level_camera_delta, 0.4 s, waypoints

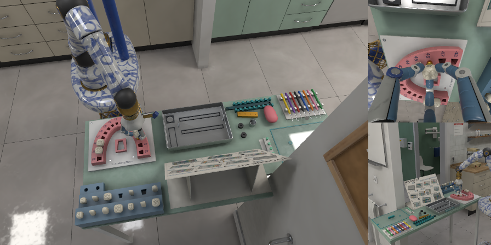R -198 938 484, 0 100 0, -30 0 -95, 27, tips 0 -21 146, 18 11 146, -19 11 146. Base. Camera 1030, 0 87 50, 100 0 0

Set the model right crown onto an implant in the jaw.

R499514500500502500485t500510496i488493494m512493495 B500500500
